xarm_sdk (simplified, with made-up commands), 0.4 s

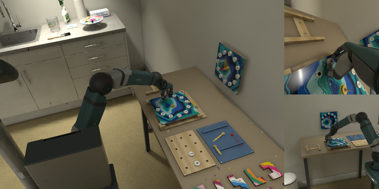R 376 -560 26, 0 0 -100, 49 -87 0, 10, tips 18 29 106, 18 63 109, 7 44 68. Base. Camera -611 -188 872, 77 -17 -61, -28 -96 -9
arm.set_servo_cartesian([376.4, -560.5, 26.3, -179.8, -0.1, 29.5])
arm.set_gripper_position(89)
arm.move_thumb(17.6, 28.8, 106.3)
arm.move_index(18.0, 63.4, 108.5)
arm.move_middle(6.5, 44.1, 68.4)
base.move(0.0, 0.0, 0.0)

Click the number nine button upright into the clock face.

arm.set_servo_cartesian([376.4, -560.2, 21.6, -179.8, 0.0, 29.7])
arm.set_gripper_position(67)
arm.move_thumb(17.4, 29.7, 105.5)
arm.move_index(18.3, 61.1, 107.8)
arm.move_middle(6.5, 44.2, 68.4)
base.move(-0.1, 0.0, 0.0)
